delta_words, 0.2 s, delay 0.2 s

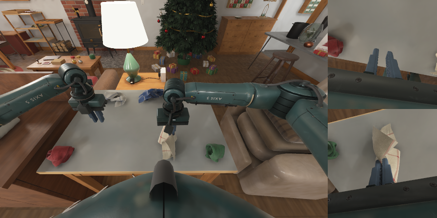R 31 422 286, 0 100 0, -100 0 -3, 3. L -282 399 336, 0 100 -1, 100 0 1, 18. Base. Head 0 45. Camera 1320, 0 71 71, 100 0 0

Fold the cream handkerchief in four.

R right 20 down 10 tipleft 3 open 1 B500500500
